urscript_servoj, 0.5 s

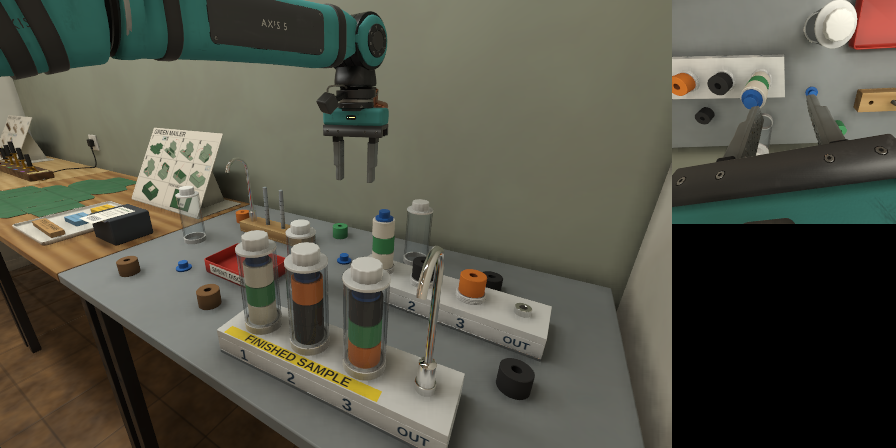R joints 17 3 87 0 89 -20, 664 -185 247, 0 -1 -100, -6 100 -1, 52. Camera 83 -430 396, 83 41 -37, 44 -90 -1
servoj([0.2956, 0.0560, 1.5199, -0.0053, 1.5612, -0.3523])
rq_move(135)

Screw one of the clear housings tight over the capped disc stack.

servoj([0.0952, -0.0295, 1.5976, 0.0029, 1.5684, -0.5360])
